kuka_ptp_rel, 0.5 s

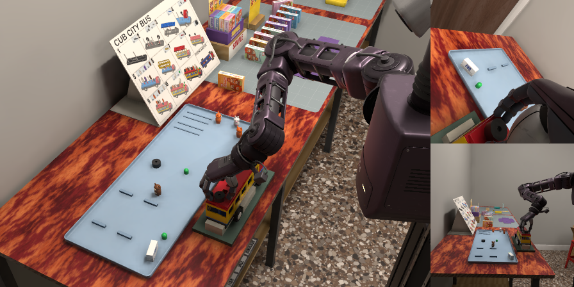R joints 68 53 -101 136 22 -80 92, 399 -126 121, 0 0 -100, 100 2 0, 30, tips 12 17 104, 20 60 105, 5 60 106, -9 36 48, -19 35 44. Torso joints 709. Base. Camera 332 675 987, 7 -75 -66, -100 -10 0

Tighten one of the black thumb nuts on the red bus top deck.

PTP_REL {A1 4.84, A2 6.63, A3 -3.96, A4 -2.52, A5 4.88, A6 22.95, A7 -24.13}
GRIP(31.3)
SET_thumb({thumb_x 0.5, thumb_y 0.9, thumb_z -0.1})
SET_middle({middle_x 0.0, middle_y -1.1, middle_z 0.0})
SET_ring({ring_x 0.1, ring_y -1.5, ring_z 4.9})
SET_little({little_x 0.7, little_y -1.3, little_z 2.9})
